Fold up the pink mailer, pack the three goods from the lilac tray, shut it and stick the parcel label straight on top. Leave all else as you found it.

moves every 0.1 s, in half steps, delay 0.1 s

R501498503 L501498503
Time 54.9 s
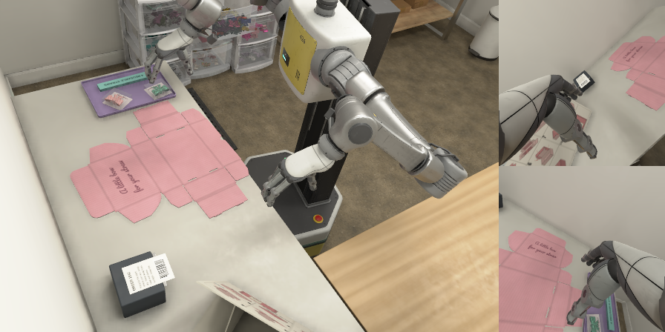C549 R463710518500600500406500466104t509490633i525612635m507613635r489613631e457666608 L547703409500600500594500534104t509510633i525388635m506387635r489387631e646698427

Lt500502500i500498499m500499500
Lt499509497i500488495m500493497r500497499
Lt498519490i500479487m500484490r500492495
Lt497524485i500475480m500477483r500482488
Lt498519487i500482483m500479483r500475482
Lt499511491i500490489m500489489r500483486
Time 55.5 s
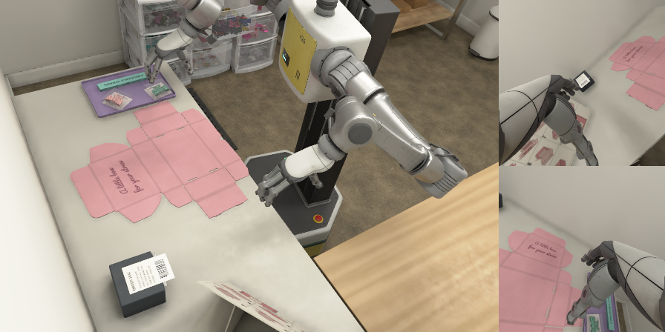C549 R463710518500600500406500466104t509490633i525612635m507613635r489613631e457666608 L547703408500600500594500534104t506532621i525364619m507367622r489373623e646698427

Lm500493493
Lr500495494
hold
Rt500498500i500503499m500501500
Rt499491496i500512494m500507496r500503498
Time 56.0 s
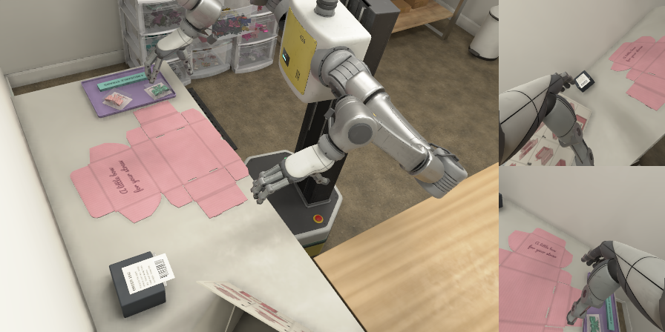C549 R463710518500600500406500466104t509490633i525612635m507613635r489613631e457666608 L547703408500600500594500534104t506539615i525358612m507357612r488357608e646698427

Rt498481491i500519489m500515491r500512493
Rt498477486i500525480m500522484r500520487
Rt498480486m500521483r500520485
Rm500512489r500517485
Ri500505495m500508493r500510490
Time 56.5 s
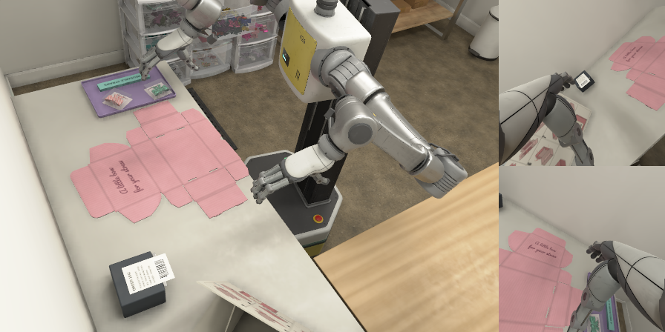C549 R463710518500600500406500466104t506463617i525639615m507638617r489635616e457666608 L547703408500600500594500534104t506539615i525358612m507357612r488357608e646698427

Rr500506494
hold
R501494503t500499499i500500499 L501492503
R501484503e501488498 L501482503e498484499
R501470503t500499499e501474498 L503468503e498470499
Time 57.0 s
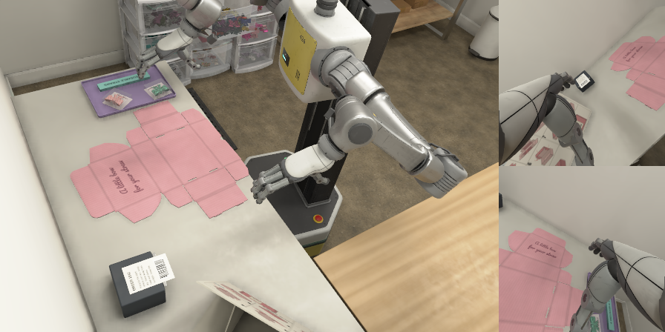C549 R463709518500600500406500466104t506461615i525642612m507643613r488643608e457665608 L547702408500600500594500534104t506539615i525358612m507357612r488357608e645696427

R503456503e501462498 L502456505e496462499
R502452505e501460498 L502452505e496458499
R501456504e501462498 L501456503e498458499
R501464503e499466497 L501464503e498462499
R501460503e499462497 L501460503e498458499
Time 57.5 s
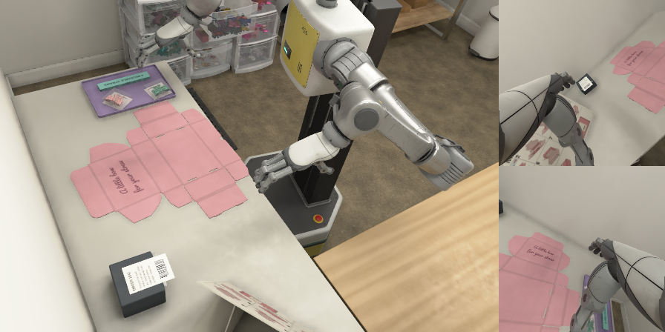C549 R463698518500600500406500466104t506461615i525642612m507643613r488643608e457654609 L547691409500600500594500534104t506539615i525358612m507357612r488357608e645686427

R501454503e499456497 L501452503e498454499
R503454503e501456498 L501454503e500454500
R503458503e501462498 L501458504e500458500
R501464503e499468497 L503462503e498462499
R501462503e499464497 L501460503e498460499
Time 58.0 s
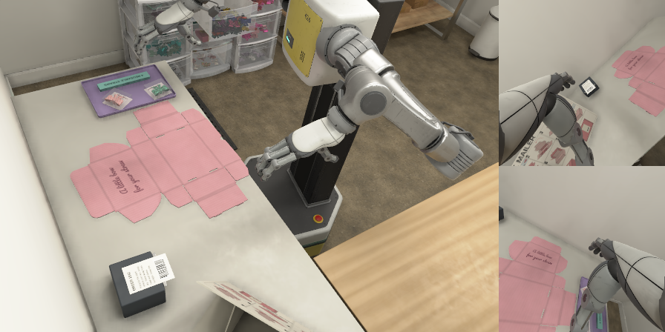C549 R463687518500600500406500466104t506461615i525642612m507643613r488643608e457643609 L547680409500600500594500534104t506539615i525358612m507357612r488357608e645675427

R501458503e499458497 L501456503e498456499
R501458503e499458497 L502458505e500456500
R501466504e499464497 L502466505e504460501
R503480503 L501480503e504476501
hold
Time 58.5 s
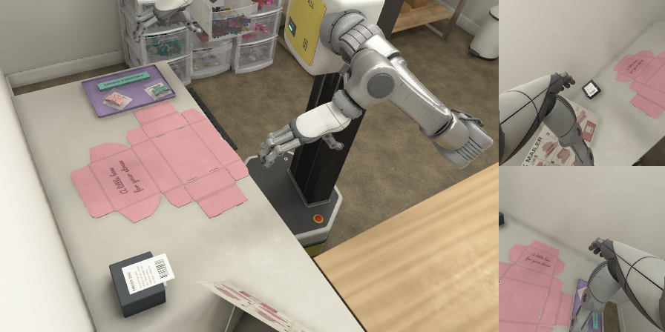C549 R463678518500600500406500466104t506461615i525642612m507643613r488643608e457633608 L547670409500600500594500534104t506539615i525358612m507357612r488357608e646666427

R501498503
hold
hold
hold
B497503504
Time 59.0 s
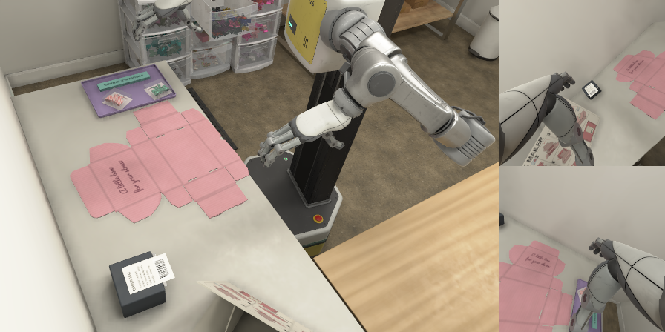C549 R463678518500600500406500466104t506461615i525642612m507643613r488643608e457633609 L547670408500600500594500534104t506539615i525358612m507357612r488357608e645666427

R501498503 B488511515
B477522529
B467530540
B463534546
B464533545
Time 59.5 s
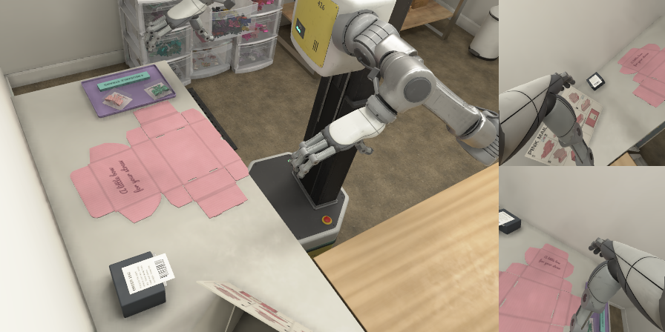C549 R481678501501600500410501457104t506461615i525642612m507643613r488643608e470633587 L576670400500600500590500543104t506539615i525358612m507357612r488357608e678666428

B471527537
B482516523
hold
hold
hold
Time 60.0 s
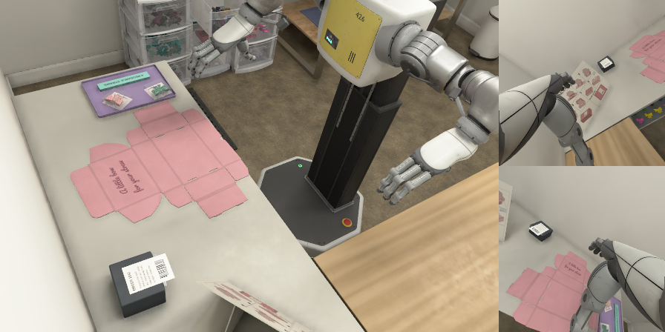C549 R502677486500600500414500449104t506461615i525642612m507643613r488643608e479634575 L606670394500600500586500551104t506539615i525358612m507357612r488357608e698665430

hold
hold
hold
hold
hold
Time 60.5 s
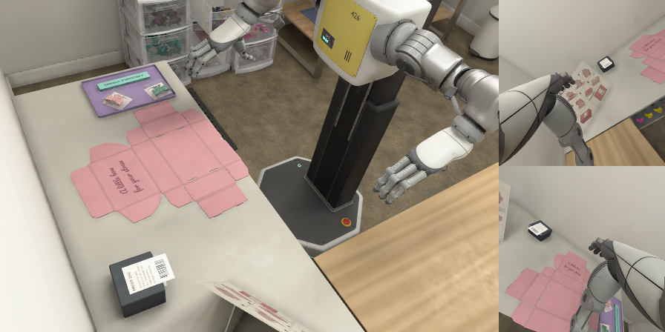C549 R503677485500600500414500449104t506461615i525642612m507643613r488643608e480633574 L606670393500600500586500551104t506539615i525358612m507357612r488357608e698666430

hold
hold
R506498502
R511500500497500497500
R518506498494502487500e497508501
